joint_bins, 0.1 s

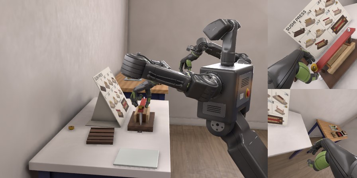R joints 122 80 -92 126 -99 91 -121, 400 -338 234, 1 3 -100, 97 -26 0, 22, tips 15 28 124, 24 65 126, 7 65 125, -10 40 66, -22 39 60. L joints 117 50 -106 139 68 -89 104, 386 172 134, 1 0 -100, -97 -25 -1, 38, tips 15 -20 125, 24 -74 126, 6 -73 125, -10 -40 66, -21 -39 59. Torso joints 380. Base. Camera -445 1393 528, 57 -79 -21, -81 -59 2

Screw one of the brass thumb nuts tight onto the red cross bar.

128 128 128 128 128 128 128 59 128 128 128 128 128 128 128 128 128 128 128 128 128 128 128 128 128 128 129 128 128 129 101 128 128 128 128 128 128 128 128 128 128 128 128 128 128 128 128 128 128 128
